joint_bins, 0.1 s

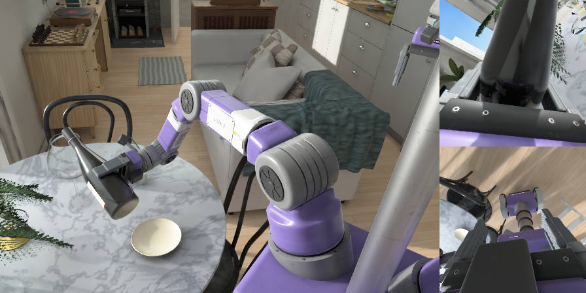R joints -45 33 -12 74 -10 85 36, 427 46 526, 0 0 -100, 0 -100 0, 94. L joints 64 65 -17 67 -75 89 -99, -25 686 217, -98 18 -1, 7 35 -93, 88. Torso joints 341. Camera -471 19 835, 71 45 -55, 56 -83 4

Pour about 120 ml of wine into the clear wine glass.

128 128 128 128 128 128 128 255 127 123 128 134 127 128 121 213 128
